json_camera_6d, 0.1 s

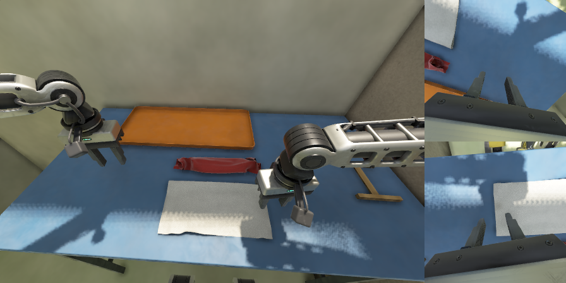R 156 156 412, 0 71 71, -99 8 -8, 44. L -278 53 445, 1 70 71, -99 9 -8, 44. Base. Camera 460, 0 -70 -71
{"right": {"position": [0.156, 0.156, 0.412], "rotation": [0.107, 0.703, -0.703, -0.994, 0.076, -0.076], "gripper": 0.044}, "left": {"position": [-0.278, 0.053, 0.445], "rotation": [0.115, 0.706, -0.699, -0.993, 0.085, -0.077], "gripper": 0.044}, "base": [0.000, 0.000, 0.000]}

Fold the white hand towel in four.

{"right": {"position": [0.156, 0.153, 0.414], "rotation": [-0.015, 0.707, -0.707, -1.000, -0.010, 0.010], "gripper": 0.044}, "left": {"position": [-0.290, 0.041, 0.450], "rotation": [-0.016, 0.710, -0.704, -1.000, -0.007, 0.015], "gripper": 0.044}, "base": [0.000, 0.000, 0.000]}
